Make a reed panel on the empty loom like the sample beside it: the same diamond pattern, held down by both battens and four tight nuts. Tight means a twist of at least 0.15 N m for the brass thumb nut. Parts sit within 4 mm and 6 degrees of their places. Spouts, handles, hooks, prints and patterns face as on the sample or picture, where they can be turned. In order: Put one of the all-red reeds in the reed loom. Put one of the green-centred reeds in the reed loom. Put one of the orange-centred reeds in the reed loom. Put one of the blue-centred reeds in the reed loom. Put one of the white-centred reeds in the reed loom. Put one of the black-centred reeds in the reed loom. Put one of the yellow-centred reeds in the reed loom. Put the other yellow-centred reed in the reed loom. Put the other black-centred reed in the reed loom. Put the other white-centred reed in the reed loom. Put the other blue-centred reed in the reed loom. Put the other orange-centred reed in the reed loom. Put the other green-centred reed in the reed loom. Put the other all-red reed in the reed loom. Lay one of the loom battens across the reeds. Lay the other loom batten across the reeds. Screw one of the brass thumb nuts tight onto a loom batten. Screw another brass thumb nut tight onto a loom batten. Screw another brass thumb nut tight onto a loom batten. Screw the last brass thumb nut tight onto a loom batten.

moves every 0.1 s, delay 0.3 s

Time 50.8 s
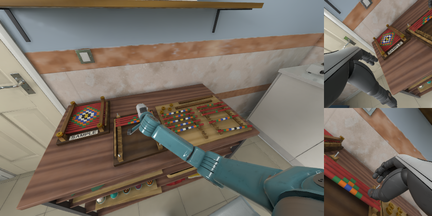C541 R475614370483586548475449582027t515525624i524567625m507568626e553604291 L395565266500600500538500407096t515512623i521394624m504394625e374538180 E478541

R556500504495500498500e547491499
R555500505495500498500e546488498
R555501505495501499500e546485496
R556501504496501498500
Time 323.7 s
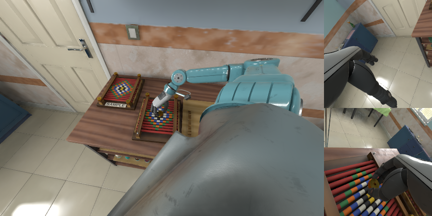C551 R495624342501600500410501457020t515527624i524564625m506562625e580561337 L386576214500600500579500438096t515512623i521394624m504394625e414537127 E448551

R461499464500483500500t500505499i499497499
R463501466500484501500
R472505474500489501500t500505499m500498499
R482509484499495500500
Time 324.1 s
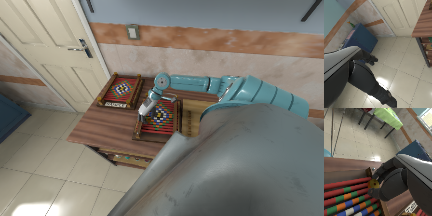C551 R478624328501600500423501436021t515526625i524564625m506562625e562578337 L386576214500600500579500438096t515512623i521394624m504394625e415537126 E448551

R491508493
Rt500507499m500497499
Rt500508498i500496499
Rm500496499
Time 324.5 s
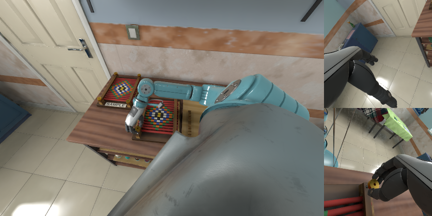C551 R468627318501600500432500426022t515526625i523564625m506562625e551585335 L386576214500600500579500438096t515512623i521394624m504394625e415537127 E448551

hold
R500501500
R500503500
R500505500
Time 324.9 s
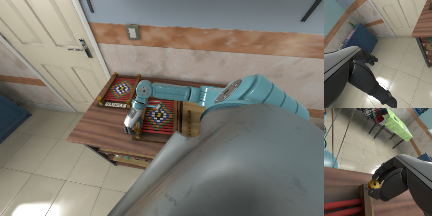C551 R467627318501600500432500427021t515526624i524564625m506562626e551585335 L386576214500600500579500438096t515512623i521394624m504394625e415537126 E448551

R500506500501500501500
R500506500
R500506500
R500505500
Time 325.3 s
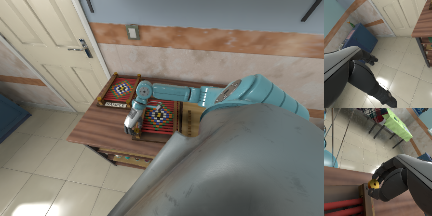C551 R467628318500600500432500427021t515526624i524564625m506562626e552585335 L386576214500600500579500438096t515512623i521394624m504394625e415537126 E448551

R500504500
R500504500
R500504500
R500505500
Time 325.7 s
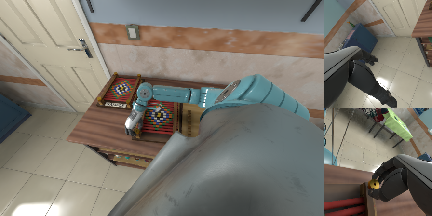C551 R467631318500600500432500427021t515526624i524564625m506562626e552586334 L386576214500600500579500438096t515512623i521394624m504394625e415537126 E448551

R500504500
hold
hold
R501502501500523499500
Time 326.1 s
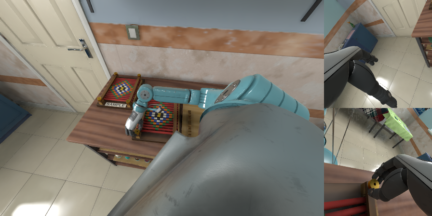C551 R467633318500600500432500427021t515526624i524564625m506562626e552587334 L386576214500600500579500438096t515512623i521394624m504394625e415537126 E448551

R501502501499546499500e529506484
R502502500499557500500
R502502500500558500500t502509499i499495499m500495498e521525462
R501502500500559500500t502509498m500494497
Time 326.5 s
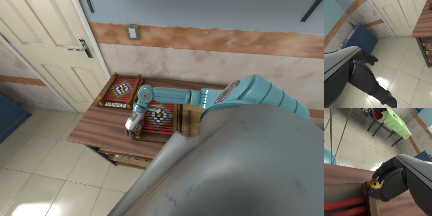C551 R467633318501600500418501442021t514527624i524564625m506562626e558588331 L386576214500600500579500438096t515512623i521394624m504394625e415537126 E448551

R501502500500559500500t503509498i499494498
R501502500500559500500t502508498i499495499m500495498
R501502500501559499500t502507499i499496499m500496499
R501501500501559499500t502510498i499495499m500495499
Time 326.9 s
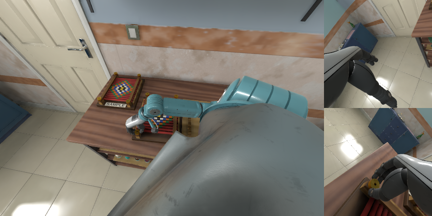C551 R467633318500600499402500520021t514527624i524563625m506562625e561600313 L386576214500600500579500438096t515512623i521394624m504394625e415537126 E448551

R501501499500555499500t502511497m500495498e457516458
R500501499500536500500t502511498
R500501499501515500500t502509498m500495498
Rt502508499m500496499e497500501
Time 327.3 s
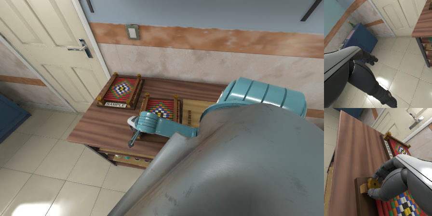C551 R467633319500600499449501586021t515526624i524563625m506562625e546611290 L386576214500600500579500438096t515512623i521394624m504394625e415537127 E448551

Ri499496499
Rt502507499
Rt502506499i499497499m500497499
Rt501503499i500498499m500498499
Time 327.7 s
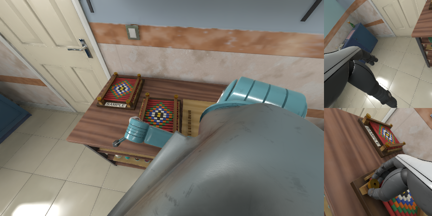C551 R467633318500600500469500595021t515526624i524563625m507562625e543611289 L386576214500600500579500438096t515512623i521394624m504394625e414537126 E448551

R500502498t499500500i500499500m500499500
R500502498499499500500t500499500i500501500m500501500
Rt500498500i500501500m500502500
R500501498500487499500t500497500i500502500m500502500
R500501499500468499500t500497500i500502500m500502500
R501500500500452500500t500497500i500506500m500507500
R501500500499446501500t501499500i500505500m500507499e542473555
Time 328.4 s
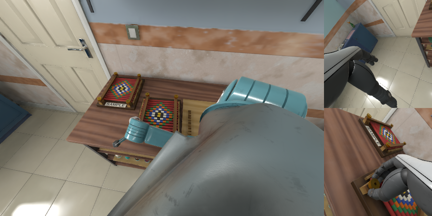C551 R468633318500600499467501594025t514525625i524566626m507565626e545611290 L386576214500600500579500438096t515512623i521394624m504394625e415537126 E448551

R500500500499445501500i500503500
R500499501499446501500m500501500
R500499501499446501500m500499500
R500499502499445501500
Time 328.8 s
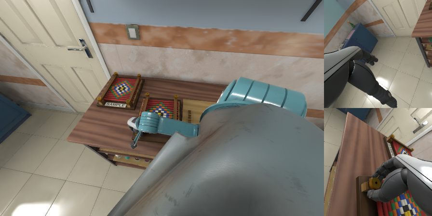C551 R468634318501600500415501553034t515522625i524571626m507572625e560601311 L386576214500600500579500438096t515512623i521394624m504394625e414537126 E448551

R500499503499445500500e488468541
R500499503499446500500
R499499502499446501500
R498499502499445501500
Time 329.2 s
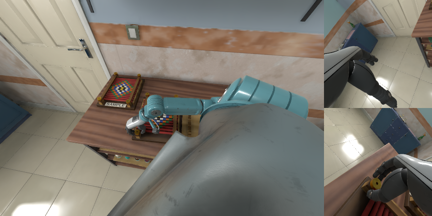C551 R468634318501600500403501478034t515522625i524571626m507572625e561585331 L386576214500600500579500438096t515512623i521394624m504394625e414537126 E448551

R498499500499444500500
R498500500500445500500
R499500500500445500500
R499500500500445500500
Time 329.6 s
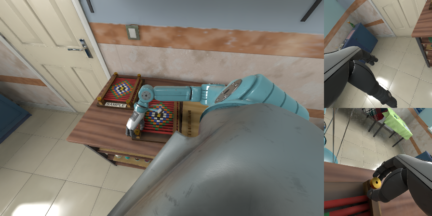C551 R468633319500600500447500415034t515522625i524571626m507572625e546583338 L386576214500600500579500438096t515512623i521394624m504394625e414537126 E448551

R498499499500445500500
R498500498500445500500e454481504
R499500499500457500500e465476508
R500500501501478500500
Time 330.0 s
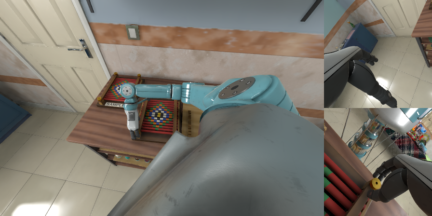C551 R468633319500600499522499403034t515522625i524571626m507572625e525582338 L386576214500600500579500438096t515512623i521394624m504394625e414537126 E448551

R501500501
hold
R500500500
hold
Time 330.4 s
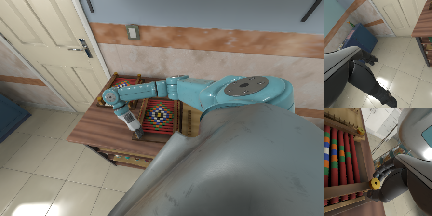C551 R467633318500600500566500425034t515522625i524571626m507572625e517575340 L386576214500600500579500438096t515512623i521394624m504394625e415537126 E448551

hold
R500500499t500506500i500494500m500495500
R499499499e498495502
R499499499500501500500i500494500m500495500e498493503
R499500500500505500500t500502500i499499500m500498500e501494504
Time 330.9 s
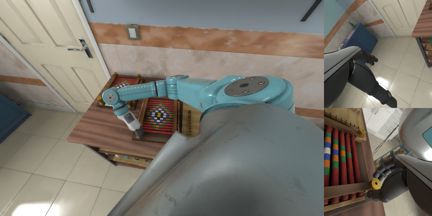C551 R467633318500600500566500425032t515523625i524570626m507571625e516575340 L386576214500600500579500438096t515512623i521394624m504394625e415537126 E448551

R500501500500522500500t501514496i498492498m499494498e515499506
R500500501500542500500t503529489i498485495m499488495
R501500501500553500500t504535485i497481493m499485493
R501500500499555500500t503526490i498485495m500489495
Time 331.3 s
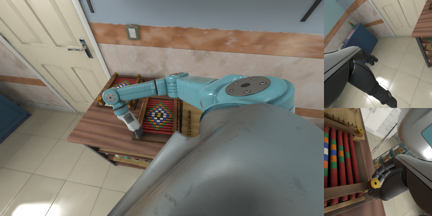C551 R467633318500600500556500417023t515528624i524566626m506566625e518573342 L386576214500600500579500438096t515512623i521394624m504394625e415537127 E448551

R501499499500556500500t504526490i497484495m500488495
R501499499500556500500
R501500499500556500500t505525491i497486495m499489496
R501500499500556500500t505521493i498488496m499491497e545495495
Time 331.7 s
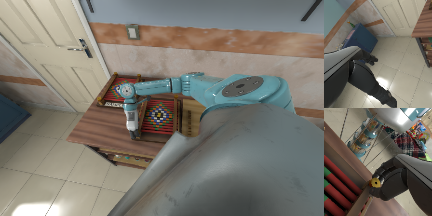C551 R467633318501600500481500402019t514530624i524564625m506564624e537574344 L386576214500600500579500438096t515512623i521394624m504394625e415537126 E448551

R501500498500554501500t505518494i498490497m500493498e540507486
R500500497500553501500t504515495i498491497m500494498e534525473
R500500497500554500500t504514496i498492498m500495498e526536464
R500500498500556500500t504514496m500495498
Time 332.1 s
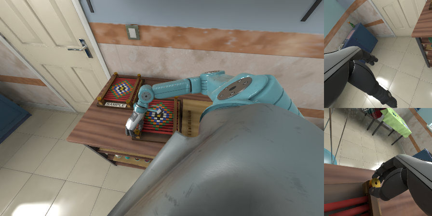C551 R468633318501600500417501445019t514530624i524564625m506565625e556574342 L386576214500600500579500438096t515512623i521394624m504394625e415537126 E448551

R500500498500557500500t505517495i499491497m500493497e503544454
R500500498501557500500i499490497
R499500498501557500500
R499500498501557499500t505518494i498489497m500492497
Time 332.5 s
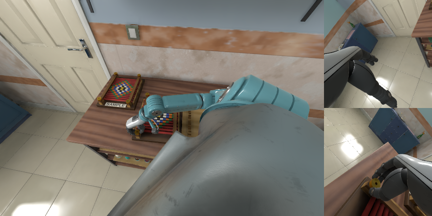C551 R468633318500600499402501519020t513529624i524564625m506565625e563589326 L386576214500600500579500438096t515512623i521394624m504394625e415537126 E448551

R499500499500557499500
R499500499500555499500e451525453
R499500498501537499500
R499499498501516499500
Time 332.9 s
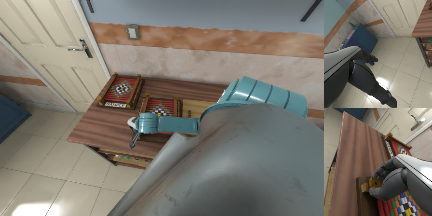C551 R467633318500600499446501584019t514530624i524564625m506564624e551607304 L386576214500600500579500438096t515512623i521394624m504394625e414537126 E448551

hold
R499500499
hold
Rt503510498i499494499m500496499
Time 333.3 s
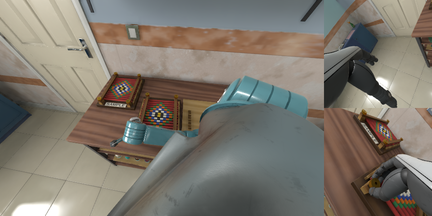C551 R467633318500600500477500597019t514530624i524564626m506564624e542610296 L386576214500600500579500438096t515512623i521394624m504394625e414537126 E448551

Rt500501500i500499500m500499500
R499500499500499499500t500499500i500501500m500501500
R499500499t500499500i500502500m500502500
R500500499500489500500t501499500i500502500m500502500
R500500499499469500500t501498500i500503500m500503500
R501500500499452500500t501496500i500505500m500505500e542479542
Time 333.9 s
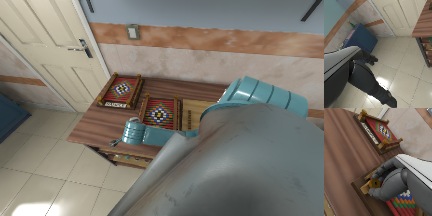C551 R467633318500600500476500597023t514528624i524566626m506566625e542610296 L386576214500600500579500438096t515512623i521394624m504394625e415537126 E448551

R501500500500445500500m501505500
R502500500500444500500i499502499m501502500
R501500501499444500500t500498500
R501500501499444501500
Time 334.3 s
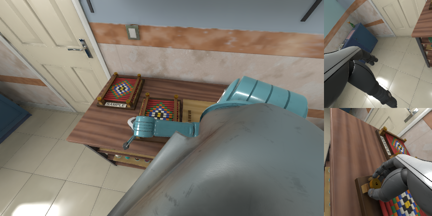C551 R467633317501600500427501568031t515524624i524571626m506571625e556602311 L386576214500600500579500438096t515512623i521394624m504394625e414537126 E448551

R500500502499444501500m500499500
R500499503499445500500
R500499504499446500500t501500500
R499500503499446500500
